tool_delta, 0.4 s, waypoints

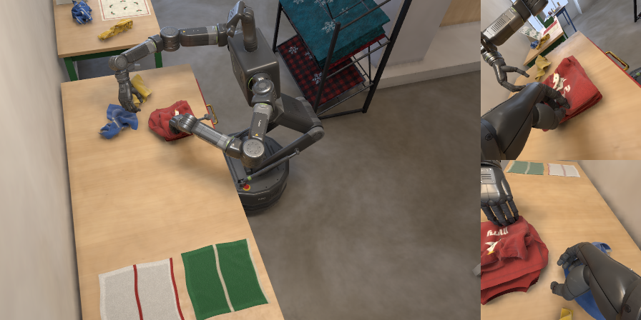R -403 1512 1511, 46 88 12, -16 22 -96, 36, tips 15 21 124, 21 72 125, 4 73 125, -12 73 122, -27 75 109. L -186 1539 1375, -5 99 10, 46 11 -88, 0, tips 18 -51 120, 29 -56 125, 5 -54 124, -12 -51 121, -27 -53 110. Base. Camera 2383, 5 78 62, 100 -6 0

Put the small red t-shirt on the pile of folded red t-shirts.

R515521510517497547502t500497500i500502500m500502500r500502500l500502500 L500500500t502478486i490519490m500507497r500500500l500499500 B500500500
